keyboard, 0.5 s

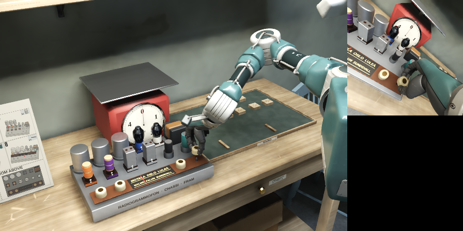R 54 665 963, 0 100 -1, -48 1 88, 24, tips 16 26 125, 23 65 126, 6 65 125, -10 43 56, -22 42 51. Base. Camera 779, -1 49 87, 100 3 0

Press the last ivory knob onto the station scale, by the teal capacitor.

> f25 w1 i1 l1 x15
